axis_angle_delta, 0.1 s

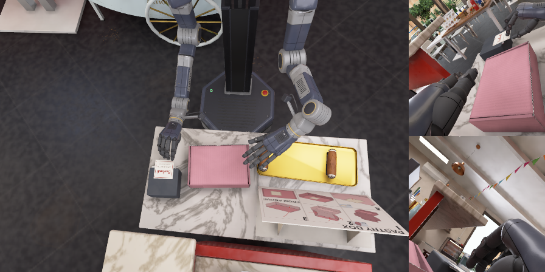R 585 -228 89, 90 -7 -44, 44 -4 90, 10, tips 15 30 124, 21 55 126, 4 56 125, -12 54 122, -28 55 110. L 547 137 151, 12 -16 -98, -57 80 -20, 30, tips 56 -104 74, 27 -144 97, 5 -153 102, -18 -145 98, -40 -123 85. Base. Camera 866 39 1195, -32 -12 -94, -10 99 -10

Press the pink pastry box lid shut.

right position: -0.1 -0.1 0.3; gripper: 0.7; thumb: 0.0 0.1 0.0; index: 0.0 -0.4 -0.1; middle: 0.0 -0.3 0.0; ring: 0.0 -0.2 0.0; little: 0.0 -0.2 0.0
left position: 0.0 0.0 0.0; gripper: 2.9; thumb: 0.0 0.0 0.0; index: 0.1 -0.1 -0.1; middle: -0.1 0.0 0.0
base: 0.0 0.0 0.0
